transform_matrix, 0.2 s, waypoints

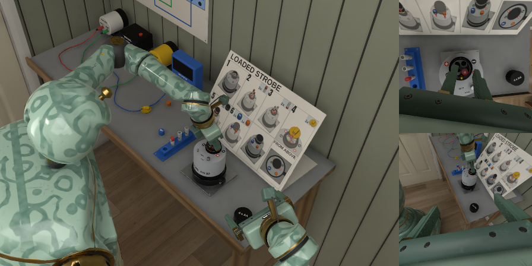R 459 -114 326, 4 85 -53, 96 12 26, 110. L 518 245 155, 32 5 -95, 11 -99 -2, 30. Base. Camera 127 -622 1186, 25 64 -72, 94 -35 1
right matrix: -0.283 0.958 0.041 0.459 0.515 0.116 0.849 -0.114 0.809 0.262 -0.527 0.326; gripper: 0.110
left matrix: 0.942 0.106 0.319 0.518 0.095 -0.994 0.052 0.245 0.322 -0.018 -0.946 0.155; gripper: 0.030
base: 0.000 0.000 0.000

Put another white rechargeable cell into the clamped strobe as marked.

right matrix: -0.284 0.958 0.041 0.459 0.515 0.116 0.849 -0.114 0.809 0.262 -0.527 0.326
left matrix: 0.941 0.119 0.317 0.514 0.107 -0.993 0.056 0.251 0.322 -0.019 -0.947 0.167
